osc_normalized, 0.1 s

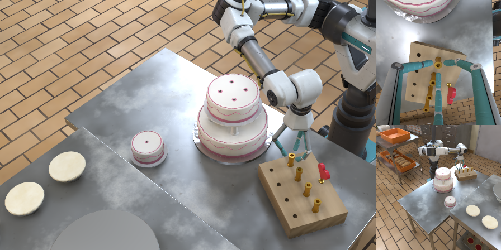R 489 101 127, 0 0 -100, -80 60 0, 32, tips 0 -23 200, 19 11 200, -20 12 200. Base. Camera 1246 674 1292, -37 -56 -74, -80 60 -6

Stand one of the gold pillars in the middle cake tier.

[-0.003, 0.002, -0.037, 0.000, 0.000, 0.000, 0.75, 0.000, 0.009, 0.000, -0.009, -0.005, 0.000, 0.006, -0.003, 0.000, 0.000, 0.000, 0.000]
